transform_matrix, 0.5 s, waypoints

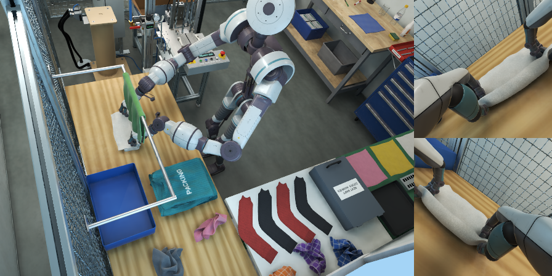R 729 -134 26, 8 2 -100, 99 15 8, 9, tips 23 46 152, 29 75 154, 6 76 153. L 732 99 26, 8 -1 -100, -99 13 -8, 12, tips 23 -47 152, 30 -78 154, 6 -81 154. Base. Camera 995 1077 1669, -35 -44 -82, -91 37 19
right matrix: -0.147 0.986 0.076 0.729 0.989 0.146 0.018 -0.134 0.007 0.078 -0.997 0.026; gripper: 0.009; thumb: 0.023 0.046 0.152; index: 0.029 0.075 0.154; middle: 0.006 0.076 0.153
left matrix: -0.135 -0.988 0.076 0.732 -0.991 0.135 -0.009 0.099 -0.001 -0.076 -0.997 0.026; gripper: 0.012; thumb: 0.023 -0.047 0.152; index: 0.030 -0.078 0.154; middle: 0.006 -0.081 0.154
base: 0.000 0.000 0.000

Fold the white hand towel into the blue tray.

right matrix: -0.146 0.987 0.067 0.728 0.989 0.145 0.015 -0.136 0.005 0.068 -0.998 0.021; gripper: 0.000; thumb: 0.025 0.075 0.140; index: 0.029 0.056 0.147; middle: 0.006 0.068 0.150
left matrix: -0.135 -0.989 0.066 0.732 -0.991 0.135 -0.008 0.099 -0.001 -0.067 -0.998 0.020; gripper: 0.000; thumb: 0.025 -0.076 0.140; index: 0.029 -0.057 0.147; middle: 0.006 -0.072 0.150
